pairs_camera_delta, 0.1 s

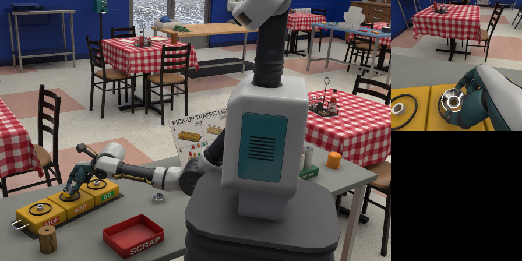R -441 203 1533, -55 84 5, -45 -35 82, 29, tips 15 15 124, 14 74 125, 6 45 63, -10 43 55, -22 42 51. Base. Camera 854, 4 -93 -37

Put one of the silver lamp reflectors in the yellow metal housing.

position x=+0 y=+6 z=+2 rotation rx=+0.1 ry=+0.0 rz=+0.0 grip=-15 thumb thumb_x=+1 thumb_y=+15 thumb_z=-2 index index_x=+2 index_y=-15 index_z=-3 middle middle_x=+0 middle_y=+0 middle_z=+0 ring ring_x=+0 ring_y=-1 ring_z=+1 little little_x=+1 little_y=-1 little_z=+1 | base forward=+0 left=+0 turn_left=+0.0
